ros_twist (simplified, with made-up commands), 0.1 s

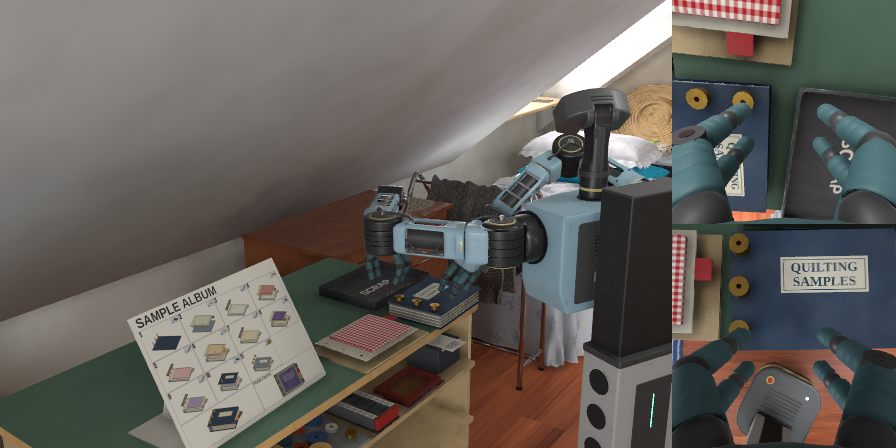R 376 146 99, 41 21 -89, 45 -89 0, 60, tips 18 -38 131, 19 38 131, -19 38 131, -19 -38 131. L 526 268 102, -7 10 -99, 86 50 -1, 59, tips 18 38 131, 19 -38 131, -19 -38 131, -19 38 131. Base. Camera -1177 1228 850, 86 -41 -29, -44 -90 -3

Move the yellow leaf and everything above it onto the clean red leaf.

right_twist: {linear: {x: 0.000, y: 0.000, z: 0.000}, angular: {x: 0.00, y: 0.00, z: 0.00}}
right_gripper: {position: 0.060}
right_thumb: {thumb_x: 0.000, thumb_y: 0.000, thumb_z: 0.000}
right_index: {index_x: 0.000, index_y: 0.000, index_z: 0.000}
right_middle: {middle_x: 0.000, middle_y: 0.000, middle_z: 0.000}
right_ring: {ring_x: 0.000, ring_y: 0.000, ring_z: 0.000}
left_twist: {linear: {x: 0.013, y: -0.019, z: 0.009}, angular: {x: 0.06, y: 0.14, z: 1.65}}
left_gripper: {position: 0.060}
left_thumb: {thumb_x: 0.000, thumb_y: 0.000, thumb_z: 0.000}
left_index: {index_x: 0.000, index_y: 0.000, index_z: 0.000}
left_middle: {middle_x: 0.000, middle_y: 0.000, middle_z: 0.000}
left_ring: {ring_x: 0.000, ring_y: 0.000, ring_z: 0.000}
cmd_vel: {linear: {x: 0.000, y: 0.000}, angular: {z: 0.00}}
